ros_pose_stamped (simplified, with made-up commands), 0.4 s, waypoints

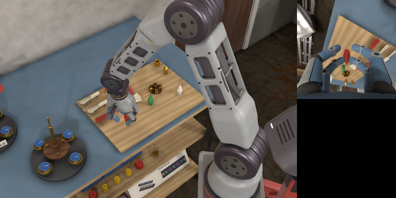R 665 -217 909, -5 -17 -98, 96 -30 1, 26, tips 18 -21 147, 18 21 146, -18 12 144, -18 -12 144. Camera 484 620 1906, 8 -68 -73, -99 -12 0
pose: {position: {x: 0.6647, y: -0.2169, z: 0.9092}, orientation: {x: 0.802, y: 0.591, z: -0.071, w: 0.056}}
gripper: {position: 0.0261}
thumb: {thumb_x: 0.0184, thumb_y: -0.0210, thumb_z: 0.1467}
index: {index_x: 0.0184, index_y: 0.0211, index_z: 0.1463}
middle: {middle_x: -0.0184, middle_y: 0.0123, middle_z: 0.1441}
ring: {ring_x: -0.0184, ring_y: -0.0116, ring_z: 0.1442}

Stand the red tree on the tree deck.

pose: {position: {x: 0.7197, y: -0.1260, z: 0.9260}, orientation: {x: 0.748, y: 0.658, z: -0.063, w: 0.062}}
gripper: {position: 0.0265}
thumb: {thumb_x: 0.0184, thumb_y: -0.0209, thumb_z: 0.1467}
index: {index_x: 0.0184, index_y: 0.0214, index_z: 0.1464}
middle: {middle_x: -0.0184, middle_y: -0.0027, middle_z: 0.1377}
ring: {ring_x: -0.0184, ring_y: 0.0033, ring_z: 0.1378}
